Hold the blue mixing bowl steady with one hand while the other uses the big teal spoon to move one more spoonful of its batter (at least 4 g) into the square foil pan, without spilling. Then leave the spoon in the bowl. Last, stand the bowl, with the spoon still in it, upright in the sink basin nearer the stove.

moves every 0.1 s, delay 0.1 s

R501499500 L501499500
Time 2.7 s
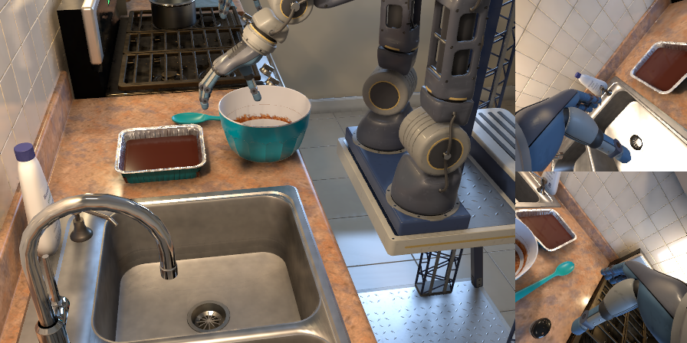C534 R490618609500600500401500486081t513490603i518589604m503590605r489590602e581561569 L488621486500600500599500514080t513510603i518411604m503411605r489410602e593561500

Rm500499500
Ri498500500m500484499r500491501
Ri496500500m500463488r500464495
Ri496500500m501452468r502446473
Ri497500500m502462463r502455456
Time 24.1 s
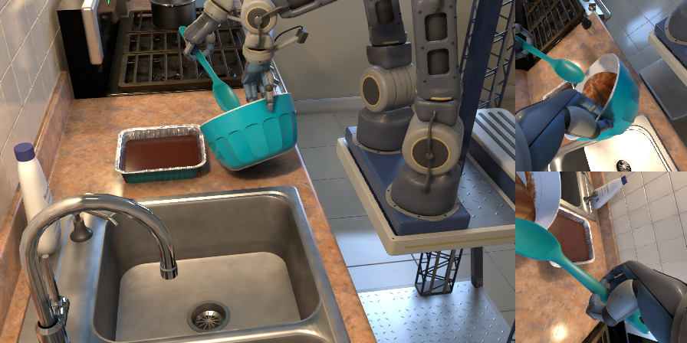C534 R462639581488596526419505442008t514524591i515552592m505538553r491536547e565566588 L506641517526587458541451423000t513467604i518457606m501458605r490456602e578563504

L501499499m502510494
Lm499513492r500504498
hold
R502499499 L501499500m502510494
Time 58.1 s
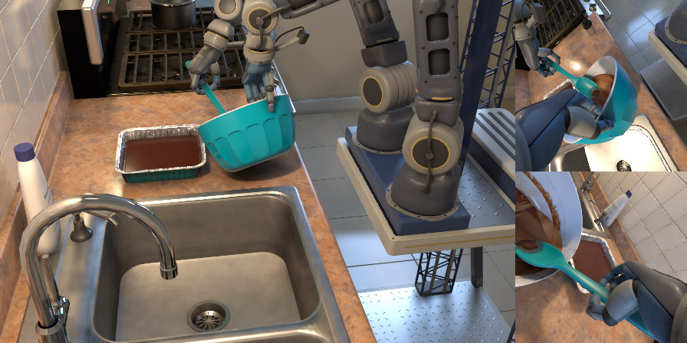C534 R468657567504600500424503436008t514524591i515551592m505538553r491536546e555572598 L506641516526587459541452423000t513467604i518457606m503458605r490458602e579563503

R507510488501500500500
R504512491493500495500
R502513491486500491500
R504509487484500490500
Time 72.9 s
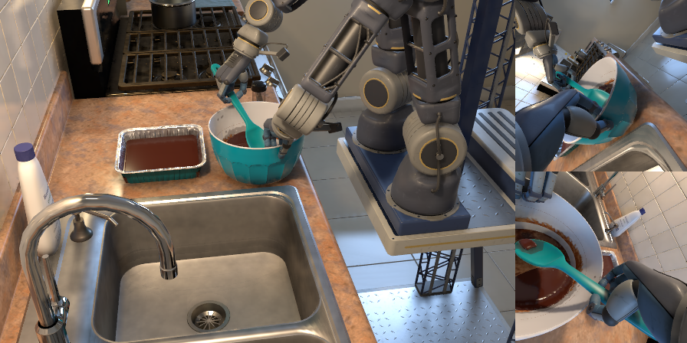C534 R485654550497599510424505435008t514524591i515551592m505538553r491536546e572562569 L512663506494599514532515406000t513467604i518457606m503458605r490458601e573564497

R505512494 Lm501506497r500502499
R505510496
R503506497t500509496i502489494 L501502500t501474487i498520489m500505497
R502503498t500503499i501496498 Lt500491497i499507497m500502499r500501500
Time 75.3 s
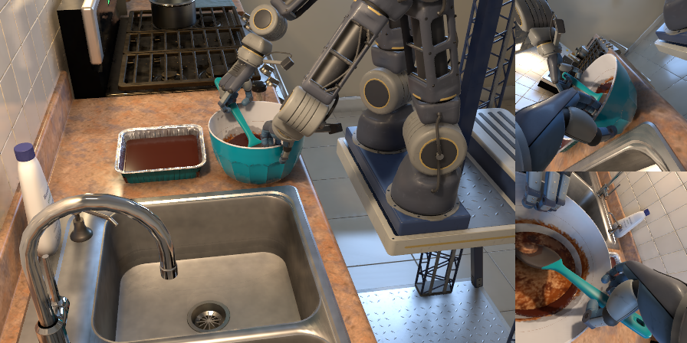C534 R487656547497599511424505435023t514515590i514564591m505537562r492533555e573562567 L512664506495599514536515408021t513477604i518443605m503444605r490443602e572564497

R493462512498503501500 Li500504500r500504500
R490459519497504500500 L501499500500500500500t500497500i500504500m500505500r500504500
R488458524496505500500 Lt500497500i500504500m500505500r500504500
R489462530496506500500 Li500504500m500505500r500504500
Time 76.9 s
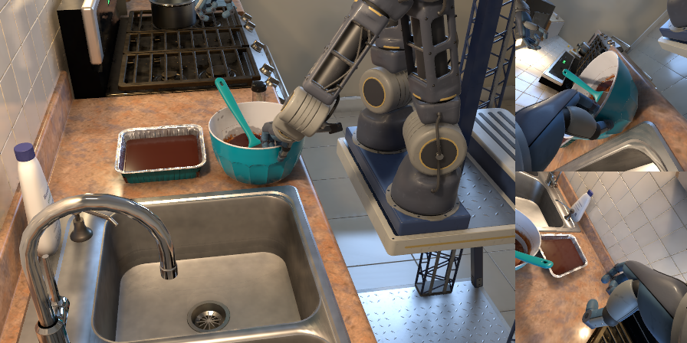C534 R474615587500600500410500456023t514515590i514564591m505537562r492533555e572562574 L512665506495599513539514409000t514467604i517457605m504458605r490455602e573564497

Lt507459469i498525484m501514492r501506497
Lt507459467i497526483m501514491
Lt507458467
L501498500
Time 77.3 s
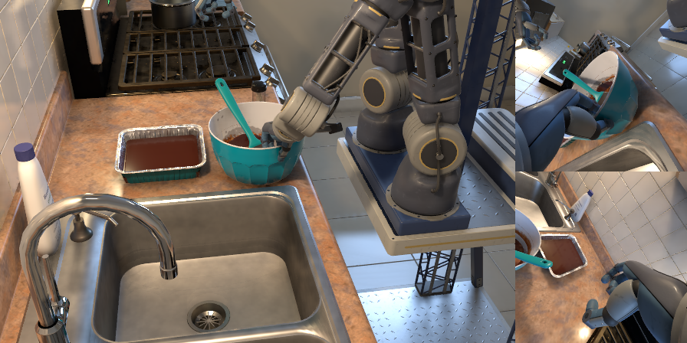C534 R474615587500600500410500456023t514515590i514564591m505537562r492533555e572562574 L512665506495599513539514409000t514466603i517457605m503458605r490456602e573564497

L501495500501500501500
L501490499503500501500
L502482498505499502500
L503476497507499503500
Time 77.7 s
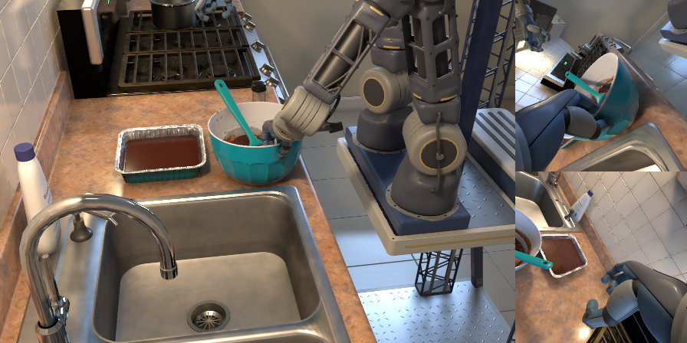C534 R474615587500600500410500456023t514515590i514564591m505537562r492533555e572562574 L512663506494599515538516409000t514466603i518457605m503458605r490456601e574563497

L503474495508500503500
L501475492508499503500t506460469i497527482
L500481483506498503500
L499485473505498503500
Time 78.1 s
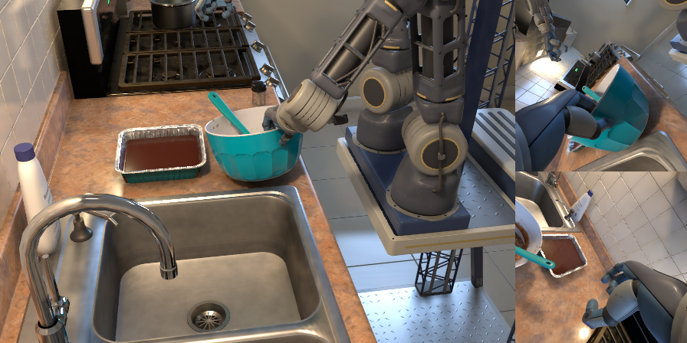C534 R474615587500600500410500456023t514515590i514564591m505537562r492533555e572562574 L512653504490596525539527412000t515466603i518456605m504459605r490456602e579563496

L497489465504497502500
L497490460503496502500
L497491457503496502500
L496493457503496502500
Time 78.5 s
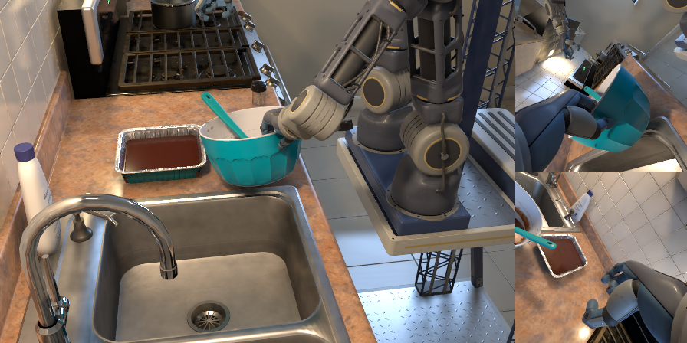C534 R474615587500600500410500456023t514515590i514564591m505537562r492533555e572562574 L511649490487595527542530414000t515466603i518456605m504459605r490455602e575563493

L495495458503496502500
L495496459503496502500
L492499459503495501500
L489502460502495501500
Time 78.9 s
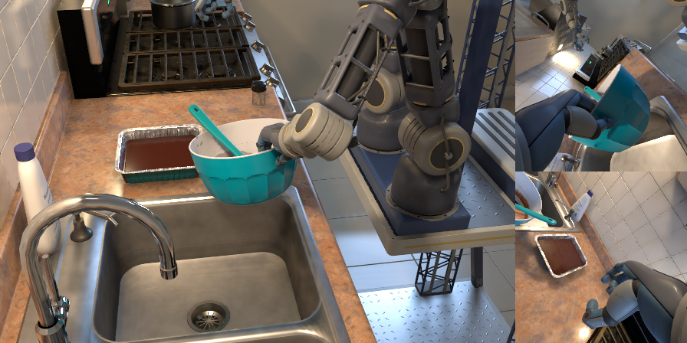C534 R474615587500600500410500456023t514515590i514564591m505537562r492533555e572562574 L509647471484595528547532418000t515466603i518456605m504459605r490455602e566566488

L487505462502495502500t504460469r501507497
L486506462502495502500e469519480
L485507462502495502500
L484507463502495502500
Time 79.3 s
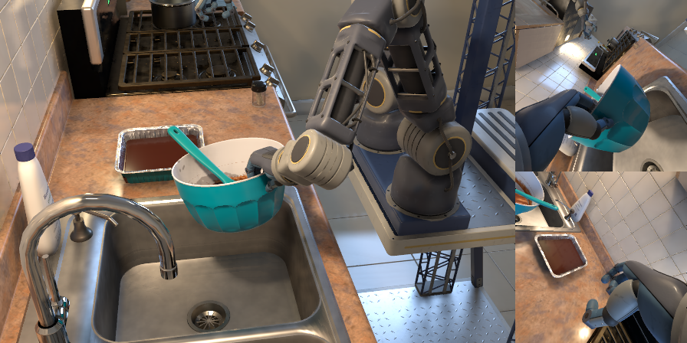C534 R474615587500600500410500456023t514515590i514564591m505537562r492533555e572562574 L503650453483595527553532422000t515466603i518456605m504459605r490456602e554573480

L485507463502495502500
L486507465502495502500
L490505473
L493502482502498502500
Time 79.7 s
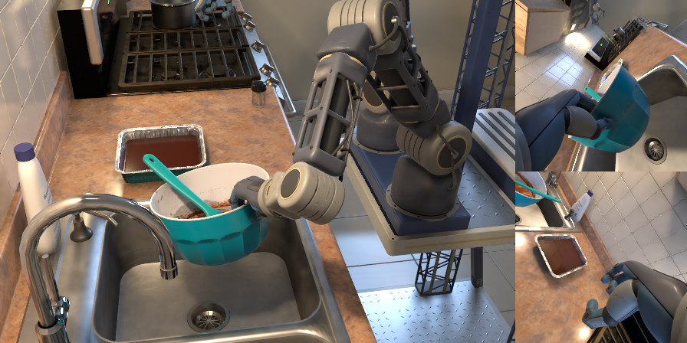C534 R474615587500600500410500456023t514515590i514564591m505537562r492533555e572562574 L497655437481595526559532426000t515466603i518456605m504459605r491456602e545582470

L497499492
hold
L501497501502500503500
hold
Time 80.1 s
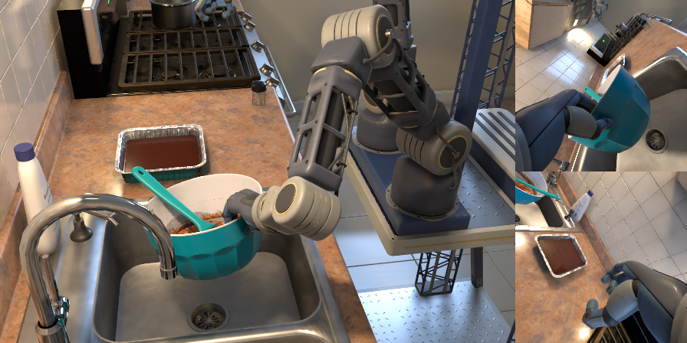C534 R474615587500600500410500456023t514515590i514564591m505537562r492533555e572562574 L495656432480595526560532427000t515466603i518456605m504459605r491456602e543585466

L502497500503500503500
hold
hold
hold
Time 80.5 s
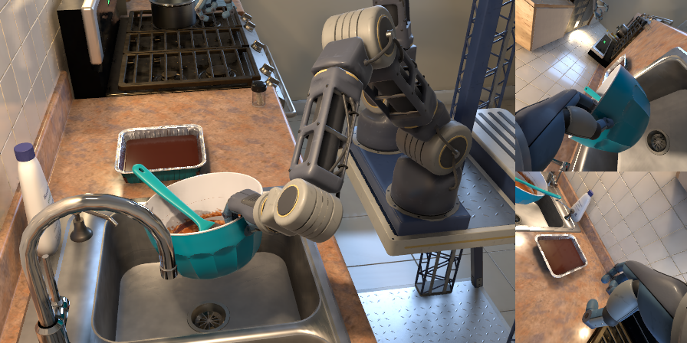C534 R474615587500600500410500456023t514515590i514564591m505537562r492533555e572562574 L495656432479594527559534427000t515466603i518456605m504459605r491456602e543585466

hold
L501502500502500503500t504460470i497527483m501514490r500508496
L501509500
L502518500
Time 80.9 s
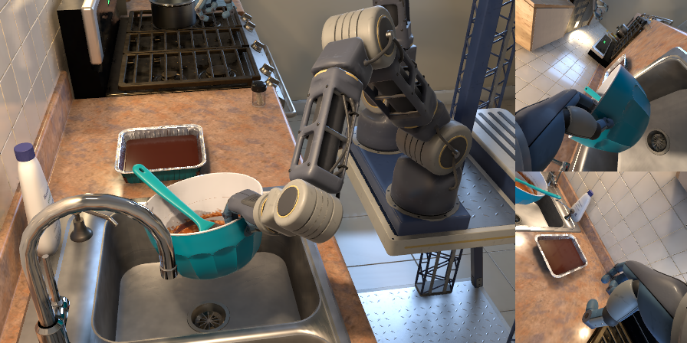C534 R474615587500600500410500456023t514515590i514564591m505537562r492533555e572562574 L495657432479594527559534427000t515466603i518456605m504459605r490456602e543585466

L503526501
L502530501e487515494
L501531501e486516494
L501532501e488516491
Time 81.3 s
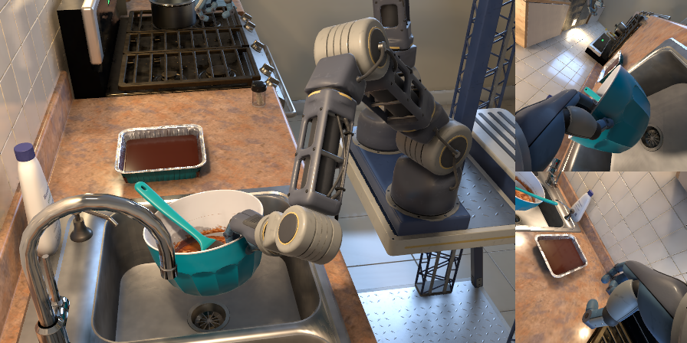C534 R474615587500600500410500456023t514515590i514564591m505537562r492533555e572562574 L495668432478594527559534427000t514466603i518456605m504459605r489456602e539590463

L501532501e489517490
L500533502e489519490
L500532501e490519490
L501527500500500500500t503460470r502509496e492515493
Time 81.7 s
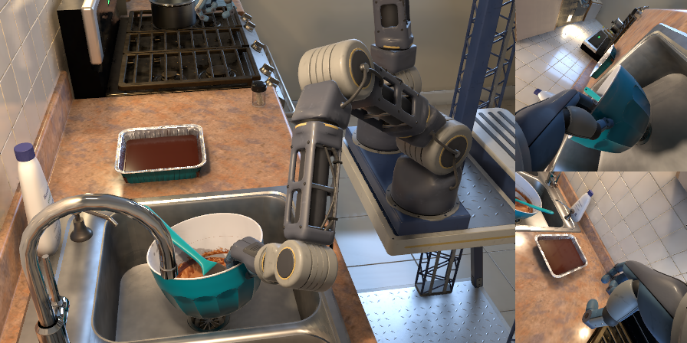C534 R474615587500600500410500456023t514515590i514564591m505537562r492533555e572562574 L495684433478594527559534427000t515466603i518456605m504459605r489456602e533598459

L501521500498500499500e493511498
L501516500497500498500e494507502
L502513499496500497500e495504504
L503511499495500497500e496501506
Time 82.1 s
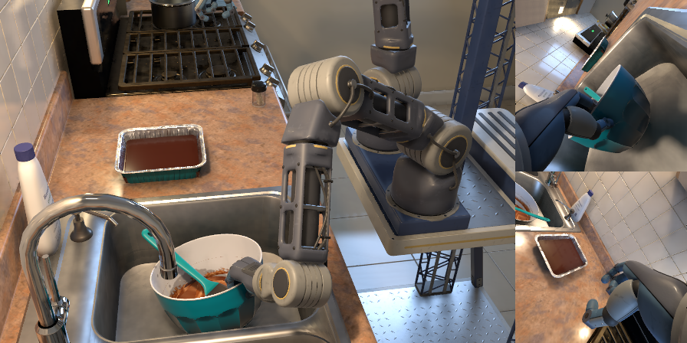C534 R474615587500600500410500456023t514515590i514564591m505537562r492533555e572562574 L495695432482596522561528426000t514466603i518456605m504459605r490456602e529603458

L502512499494500496500e495502507
L502512499494500496500e494503507
L502511499495500496500e495502506
L502509499496499497500e496502505
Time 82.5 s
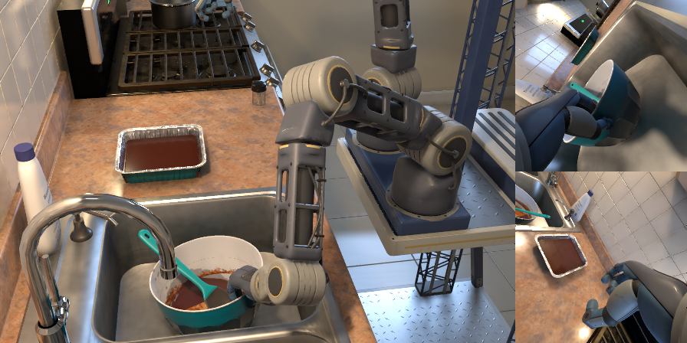C534 R474615587500600500410500456023t514515590i514564591m505537562r492533555e572562574 L496701431489598514562518423000t514465603i518456605m504459605r490458602e527604461

L502507499497499498500e497502504
L502505499498500499500e498501503
L501502500499500499500e498501503
L500501500e499500503
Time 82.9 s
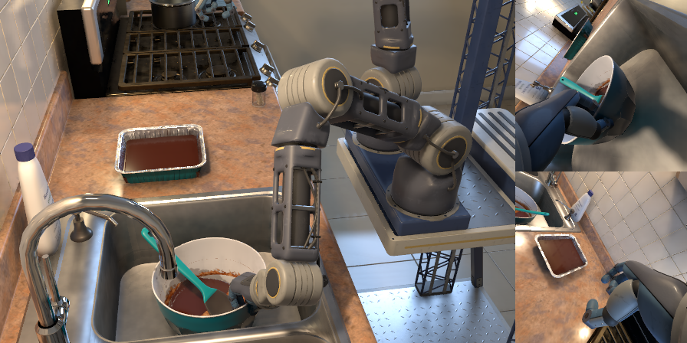C534 R474615587500600500410500456023t514515590i514564591m505537562r492533555e572562574 L496705431492599509563512423000t514466603i518457605m504459604r490459601e525606462

Le500499502
hold
hold
hold
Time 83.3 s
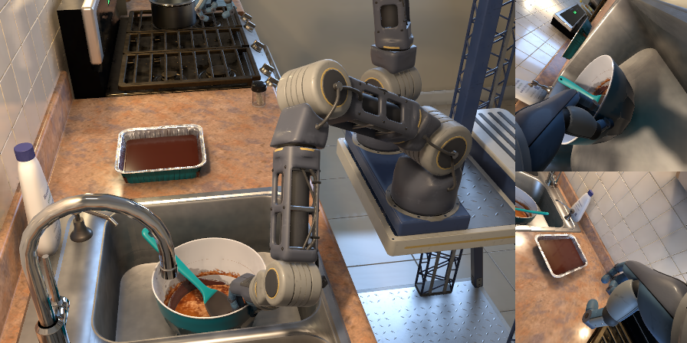C534 R474615587500600500410500456023t514515590i514564591m505537562r492533555e572562574 L496705431493599509563511423000t514466603i518457605m504459604r490459601e525606462

hold
hold
hold
hold
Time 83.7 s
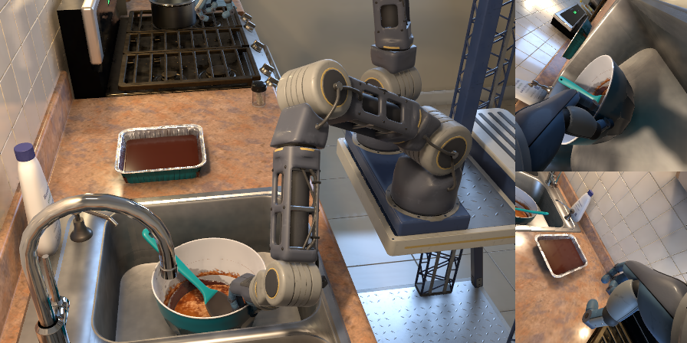C534 R474615587500600500410500456023t514515590i514564591m505537562r492533555e572562574 L496705431493599509563511423000t514466603i518457605m504459604r490459601e525606462

hold
hold
Lt502460470m501513492r501506497
hold
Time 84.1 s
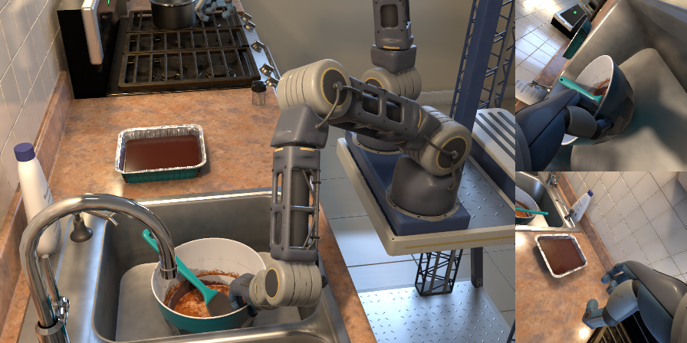C534 R474615587500600500410500456023t514515590i514564591m505537562r492533555e572562574 L496705431493599509563511423000t514466603i518457605m504459604r490459601e525606462

hold
hold
L501503500498500498500t502462473i497524485m501512492r500505497
Lt499481491i499512495m501505497r500502499
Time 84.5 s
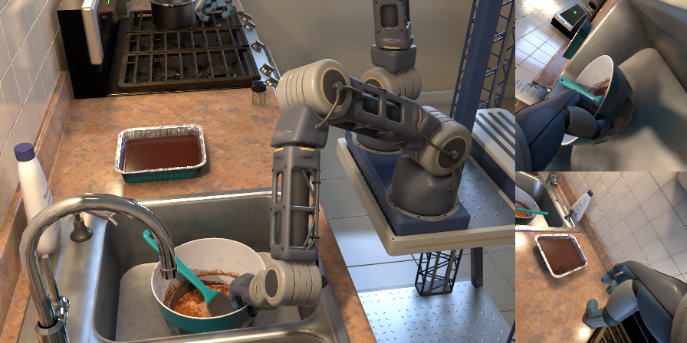C534 R474615587500600500410500456023t514515590i514564591m505537562r492533555e572562574 L496705431493599509563511423000t514466603i518457605m503459604r491459601e525606462

Lt500501500i500499500m500499500r500499500
Lt500502500i500497500m500497500r501497500
L502501500t499504500i499496500m500495500r500495500
Lt498512500i500487500m499487500r500488501
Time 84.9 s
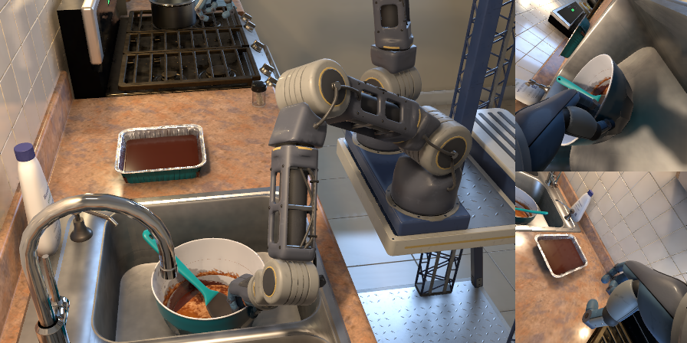C534 R474615587500600500410500456023t514515590i514564591m505537562r492533555e572562574 L496706431494600507563509423000t515469604i518455605m504458605r491458601e524606463

Lt498521500i499477499m499477500r500479501
Lt498516501i499481500m499480501r500484501
Li499490500m500488501r499488500
Lr499494500
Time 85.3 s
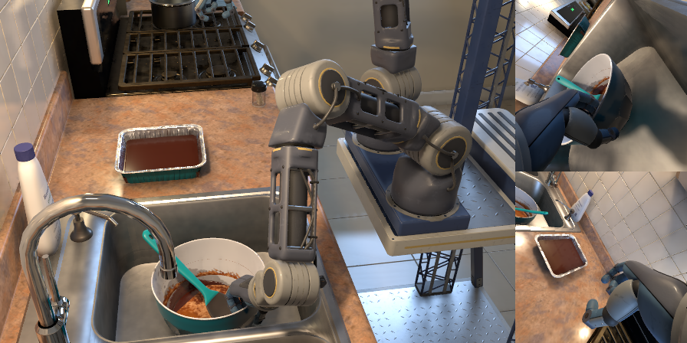C534 R474615587500600500410500456023t514515590i514564591m505537562r492533555e572562574 L496706431495600507563509423035t513485604i518436605m503438605r491440602e524607463

Li500501500
hold
hold
L501495500
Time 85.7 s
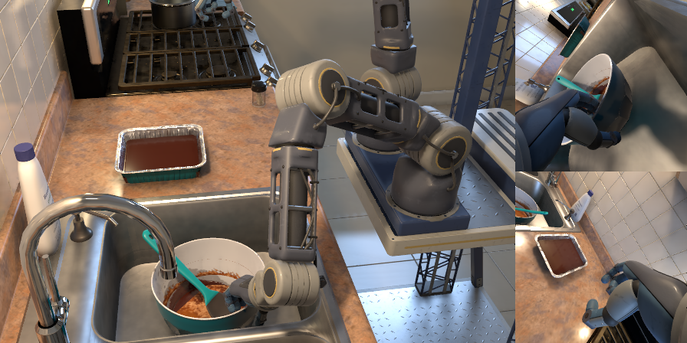C534 R474615587500600500410500456023t514515590i514564591m505537562r492533555e572562574 L496706431495600507563509423041t512488605i517434605m503434606r490434602e524607463

L501490500
L501482501
L500475501
L501470500
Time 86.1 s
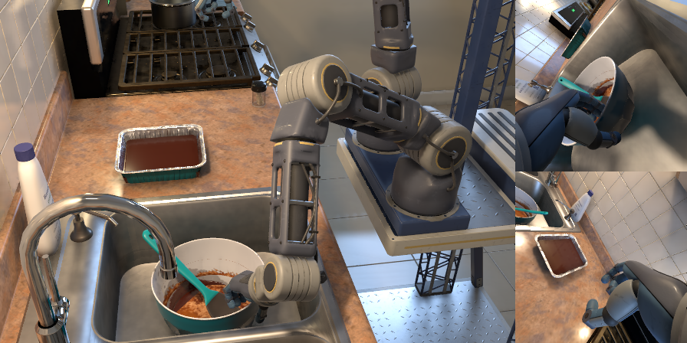C534 R474615587500600500410500456023t514515590i514564591m505537562r492533555e572562574 L496702431495600507563509423040t512488605i517434605m503434606r490434602e526604464

L502468500i500499500m500499500r500499500
L505462500
L509456501t500502500i500498500m500498500r500498500
L512452502r500498500e519473514
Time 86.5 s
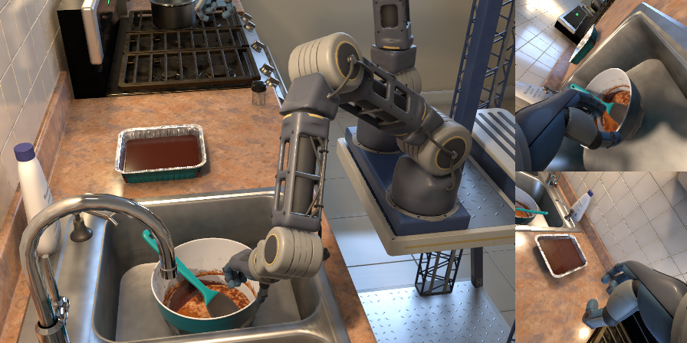C534 R474615587500600500410500456023t514515590i514564591m505537562r492533555e572562574 L497688431495600507563509423041t512488605i517434605m503434606r490434602e531595467

L514450502t500502500i500498500m500498500r500498500e520474515
L514450502t500502500m500498500r500498500e523475513
L514450502t500502500i500498500m500498500r500498500e524477512
L514450501t500502500m500498500r500498500e524479512
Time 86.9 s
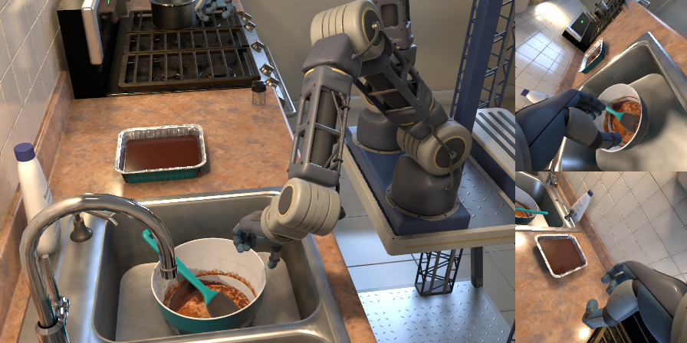C534 R474615587500600500410500456023t514515590i514564591m505537562r492533555e572562574 L502667432494600507563509423045t512489605i517432605m503432606r490432602e540583473

L513451501t500502500i500498500m500498500r500498500e524482511
L511460502e519486508
L508472501
L505484500
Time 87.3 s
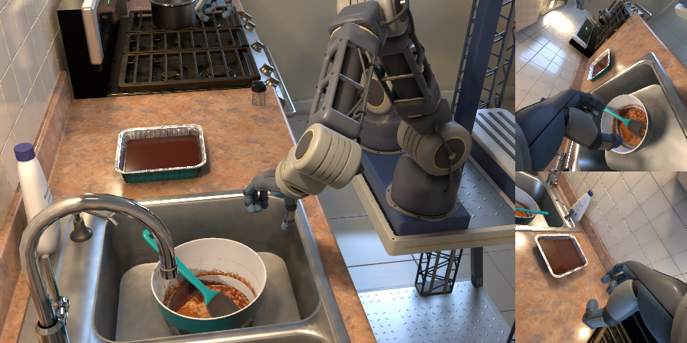C534 R474615587500600500410500456023t514515590i514564591m505537562r492533555e572562574 L508647432494600507563509423049t512491605i517430605m503430605r490429602e550575478

hold
hold
hold
hold
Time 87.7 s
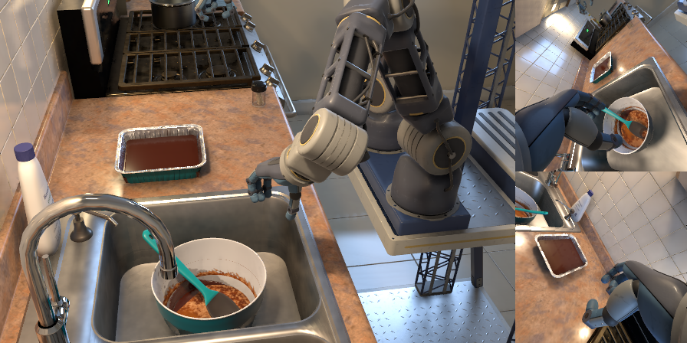C534 R474615587500600500410500456023t514515590i514564591m505537562r492533555e572562574 L509643432495600507563509423049t512492605i517430605m503429605r490429602e552574479

hold
hold
hold
hold
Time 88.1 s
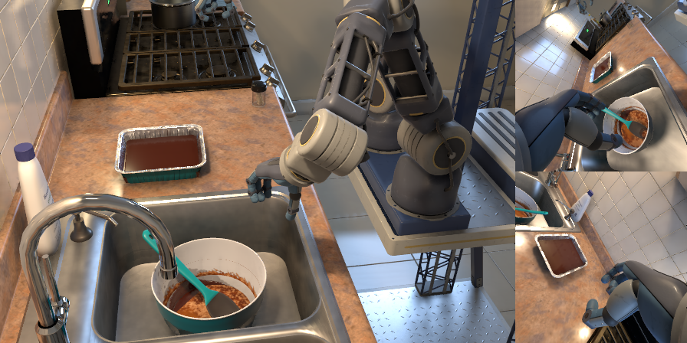C534 R474615587500600500410500456023t514515590i514564591m505537562r492533555e572562574 L509643432495600507563509423049t512492605i517430605m503429605r490429602e552574479

hold
hold
hold
hold
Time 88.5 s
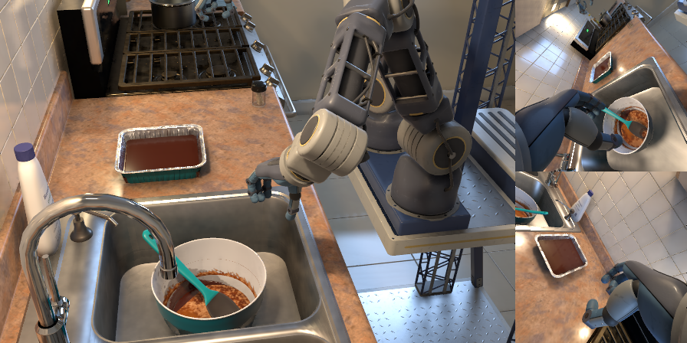C534 R474615587500600500410500456023t514515590i514564591m505537562r492533555e572562574 L509643432495600507563509423049t512492605i517430605m503429605r490429602e552574479

hold
hold
hold
hold
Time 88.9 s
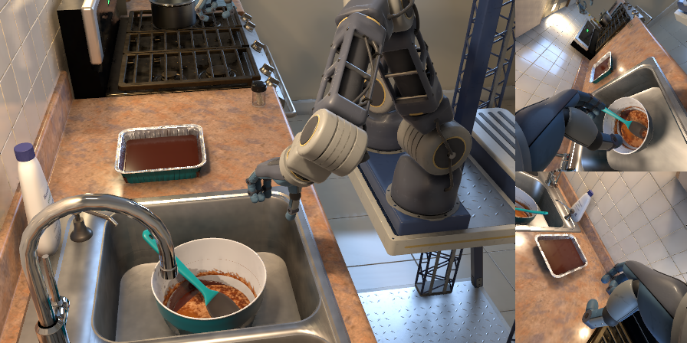C534 R474615587500600500410500456023t514515590i514564591m505537562r492533555e572562574 L509643432495600507563509423049t512492605i517430605m503429605r490429602e552574479

done
